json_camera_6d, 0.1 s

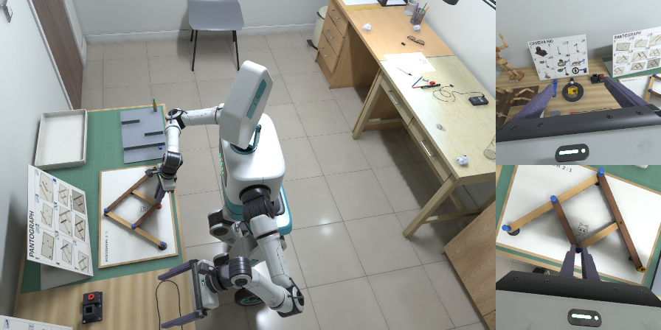R -397 147 1666, -38 66 65, -37 -75 54, 15. L -242 397 1106, -86 42 30, -20 -81 56, 128. Base. Camera 1510, 8 -61 -78
{"right": {"position": [-0.397, 0.147, 1.666], "rotation": [-0.849, 0.039, -0.526, -0.371, -0.753, 0.543], "gripper": 0.015}, "left": {"position": [-0.242, 0.397, 1.106], "rotation": [-0.472, -0.419, -0.776, -0.200, -0.806, 0.557], "gripper": 0.128}, "base": [0.000, 0.000, 0.000]}

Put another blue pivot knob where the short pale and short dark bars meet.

{"right": {"position": [-0.397, 0.152, 1.671], "rotation": [-0.849, 0.037, -0.527, -0.371, -0.751, 0.545], "gripper": 0.000}, "left": {"position": [-0.242, 0.397, 1.106], "rotation": [-0.472, -0.419, -0.776, -0.199, -0.806, 0.557], "gripper": 0.128}, "base": [0.000, 0.000, 0.000]}
